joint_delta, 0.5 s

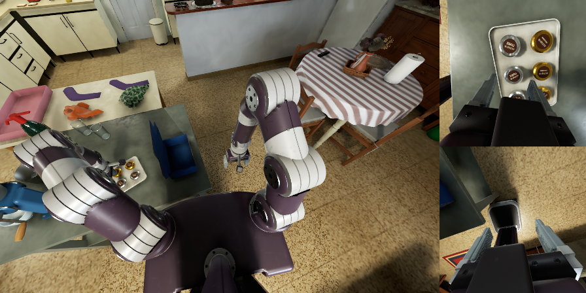R joints -9 17 29 125 0 9 9, 317 -146 169, 0 0 -100, 0 -100 0, 94. L joints 42 41 34 78 -23 22 79, 367 508 93, -2 17 -99, 98 17 1, 69. Torso joints 794. Base. Camera 10 -8 856, 52 -9 -85, -17 -99 0

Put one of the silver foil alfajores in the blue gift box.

R497500500500496501506500 L502502499499503500496500 B500503496
